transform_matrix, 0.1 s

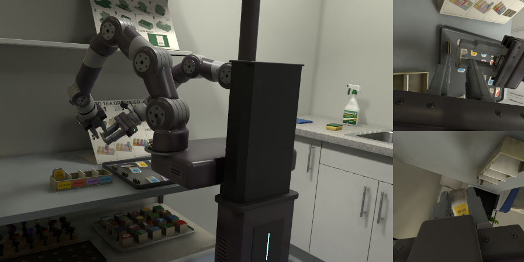R 535 184 150, 14 81 -57, -88 -16 -45, 29. L 508 220 183, 46 -53 -71, -12 -83 55, 28. Base. Camera -887 774 475, 79 -58 -18, -58 -81 5
right matrix: 0.450 -0.881 0.144 0.535 -0.568 -0.158 0.808 0.184 -0.689 -0.445 -0.571 0.150; gripper: 0.029
left matrix: 0.880 -0.119 0.460 0.508 0.167 -0.829 -0.534 0.220 0.445 0.546 -0.709 0.183; gripper: 0.028
base: 0.000 0.000 0.000

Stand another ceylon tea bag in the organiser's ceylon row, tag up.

right matrix: 0.449 -0.882 0.143 0.535 -0.568 -0.158 0.807 0.183 -0.689 -0.444 -0.572 0.150; gripper: 0.027
left matrix: 0.870 -0.122 0.478 0.516 0.176 -0.828 -0.532 0.216 0.461 0.547 -0.699 0.176; gripper: 0.000
